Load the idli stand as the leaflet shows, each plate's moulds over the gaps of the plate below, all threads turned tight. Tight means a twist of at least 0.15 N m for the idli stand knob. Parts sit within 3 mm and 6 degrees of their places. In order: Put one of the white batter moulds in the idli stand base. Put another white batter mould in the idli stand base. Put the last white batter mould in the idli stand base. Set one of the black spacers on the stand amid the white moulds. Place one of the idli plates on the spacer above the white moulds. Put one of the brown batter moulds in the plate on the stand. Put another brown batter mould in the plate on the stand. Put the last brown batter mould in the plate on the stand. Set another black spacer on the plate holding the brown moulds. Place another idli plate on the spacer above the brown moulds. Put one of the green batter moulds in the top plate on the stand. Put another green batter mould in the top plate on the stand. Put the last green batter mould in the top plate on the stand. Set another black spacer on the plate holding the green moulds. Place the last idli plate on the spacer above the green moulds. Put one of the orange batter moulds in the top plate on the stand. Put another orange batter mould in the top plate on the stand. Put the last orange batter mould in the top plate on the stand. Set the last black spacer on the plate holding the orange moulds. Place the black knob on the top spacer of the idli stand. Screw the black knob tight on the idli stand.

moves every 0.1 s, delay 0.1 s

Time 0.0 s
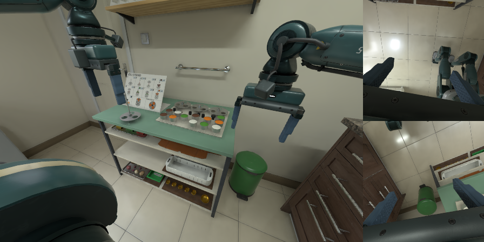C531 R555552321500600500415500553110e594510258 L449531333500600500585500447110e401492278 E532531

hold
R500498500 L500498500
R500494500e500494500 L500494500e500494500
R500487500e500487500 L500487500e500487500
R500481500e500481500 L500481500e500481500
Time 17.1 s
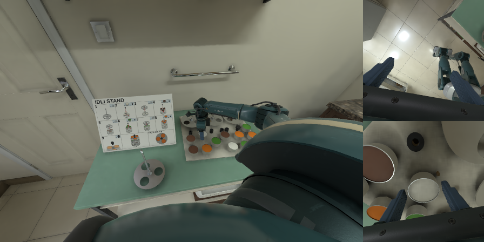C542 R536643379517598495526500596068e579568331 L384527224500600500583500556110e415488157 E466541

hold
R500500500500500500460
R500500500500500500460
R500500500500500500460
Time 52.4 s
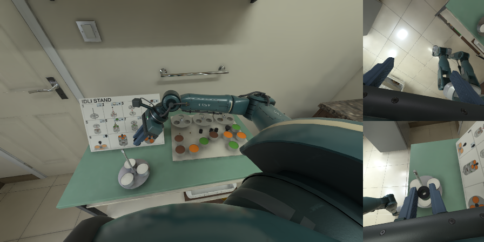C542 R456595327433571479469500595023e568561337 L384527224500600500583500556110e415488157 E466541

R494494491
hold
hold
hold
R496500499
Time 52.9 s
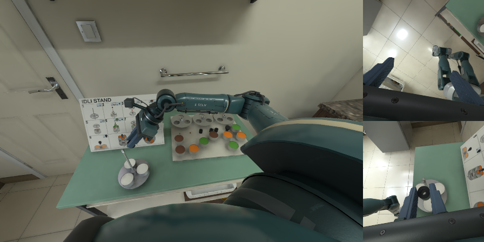C542 R453591322433571477467500595023e564561339 L384527224500600500583500556110e415488157 E466541

R491500497
R483500495
R479501494
R482502494
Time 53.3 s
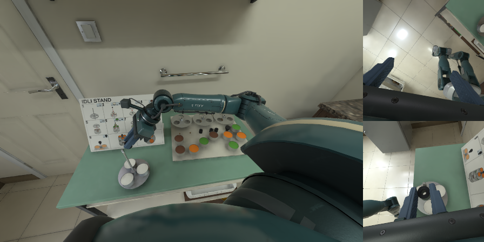C542 R450592321433571477467500595023e560562339 L384527224500600500583500556110e415488157 E466541

R488503496
hold
hold
R500500500
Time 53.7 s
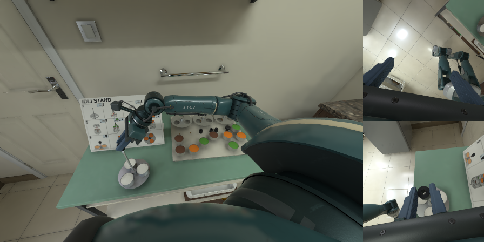C542 R443593319433571477467500595023e554563340 L384527224500600500583500556110e415488157 E466541

hold
hold
R500503500
R500505500e501499500
R500506500
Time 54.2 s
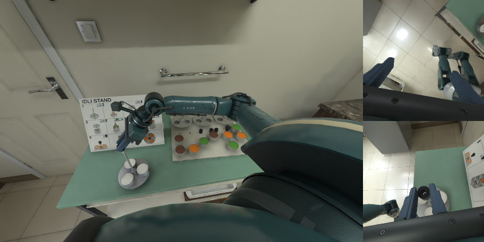C542 R443593319433571477467500595023e554563340 L384527224500600500583500556110e415488157 E466541

R500505500
R501506500
R500504500
hold
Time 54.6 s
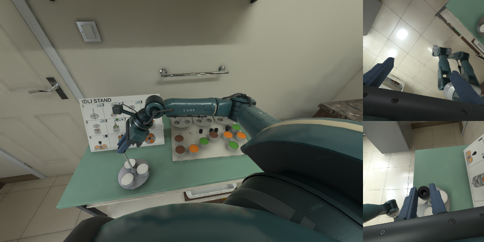C542 R443596319433571477467500595023e554564340 L384527224500600500583500556110e415488157 E466541

hold
hold
R500505500
R500512500
R500524500
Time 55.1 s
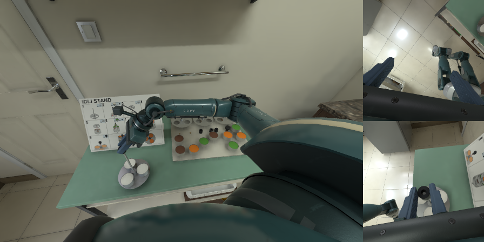C542 R443598319433571477467500595023e554564339 L384527224500600500583500556110e415488157 E466541

R500533500
R500540500
R500545501
R500545501
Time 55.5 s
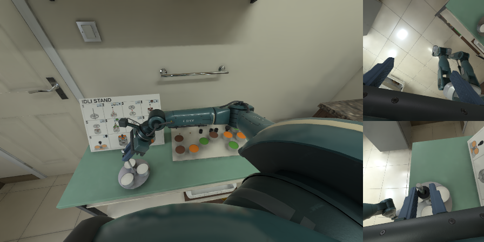C542 R443612319433571477467500594023e555570337 L384527224500600500583500556110e415488157 E466541

R500545500
R500541501
R500534501
R500525501
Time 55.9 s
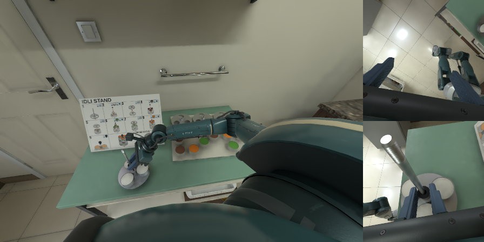C542 R443630319433571477467500594023e554577334 L384527224500600500583500556110e415488157 E466541

R500515500
R500507500
hold
hold
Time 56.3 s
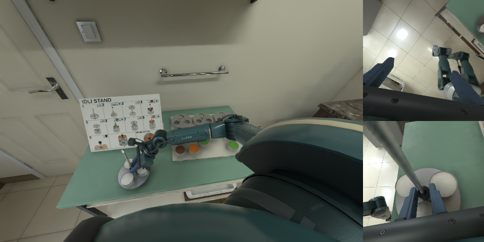C542 R443635319433571477467499594023e553581332 L384527224500600500583500556110e415488157 E466541

R501501500500500500510
hold
R500500500
hold
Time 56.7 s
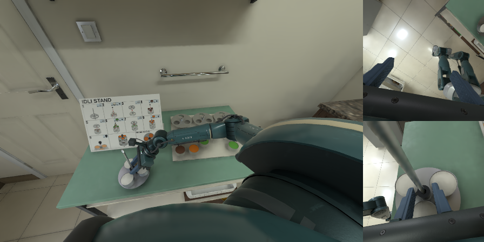C542 R444636319433571477467500594033e554581332 L384527224500600500583500556110e415488157 E466541

R503497501
R509492503e508492504
R519485508
R530480514500501500500
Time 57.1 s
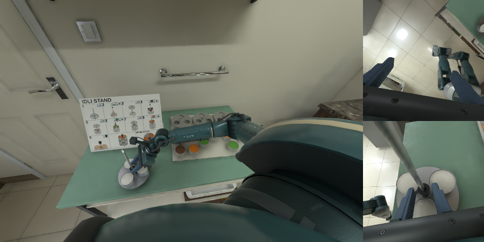C542 R446633320433571477467499595033e555579333 L384527224500600500583500556110e415488157 E466541

R538481524500506500500
R542490536500511500500
R544498545499515500500
R545501548499516500500
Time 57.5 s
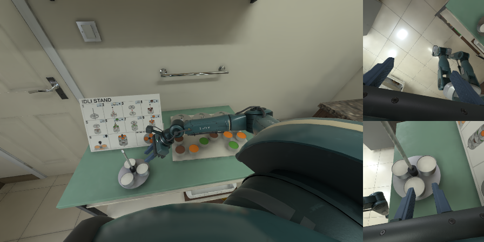C542 R462627332431571485478499598033e570572333 L384527224500600500583500556110e415488157 E466541

R545502548500517500503
R545501548500517500500
R546501548500517500500
R546501548500517500500
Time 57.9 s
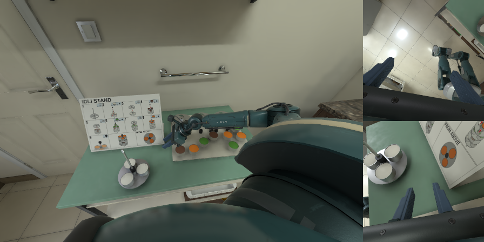C542 R481628352429571502502500600036e585565328 L384527224500600500583500556110e415488157 E466541

R547501549500517500500
R546501548500517500500e515485493
R546501548500517500500
R546501548501517500500
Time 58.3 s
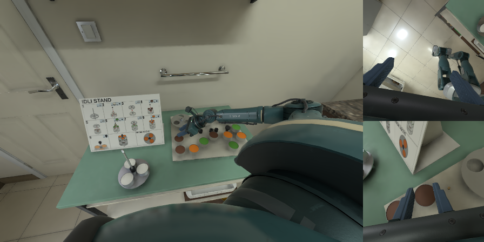C542 R501628372432571519527500596036e594559324 L384527224500600500583500556110e415488157 E466541

R547501548501517500503
R547501547500517500500
R548501548500517500500
R549501549500517499500
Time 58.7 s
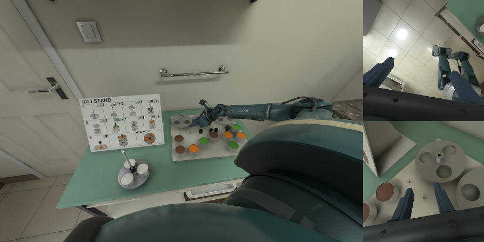C542 R518628390437570533547500588039e598556322 L384527224500600500583500556110e415488157 E466541

R547502547500516499500
R543503543500516500500
R535506535500513500500
R522510522500508500500
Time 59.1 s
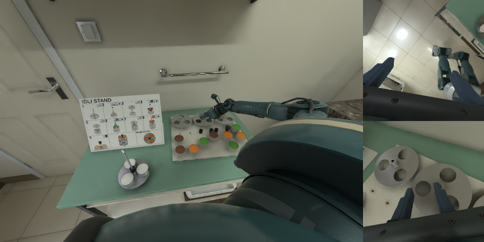C542 R537629409447571547566500575039e596558322 L384527224500600500583500556110e415488157 E466541

R510510510501504500500
R504506503
hold
hold
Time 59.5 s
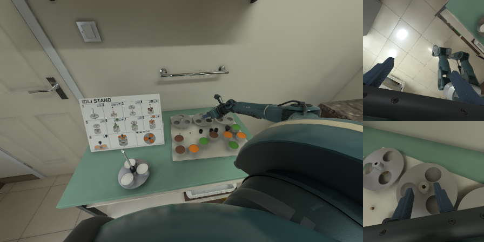C542 R544633415451570551572500570039e594562323 L384527224500600500583500556110e415488157 E466541

hold
R496501503
R493503506
R492510507
R493517507
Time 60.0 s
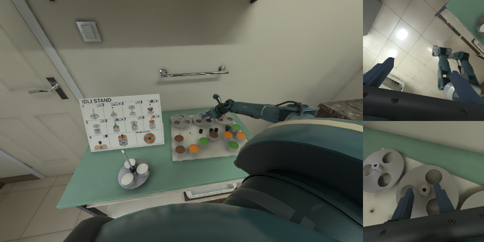C542 R542633417451570551572500570039e592563324 L384527224500600500583500556110e415488157 E466541

R495518504
R498513501
R501507500
hold
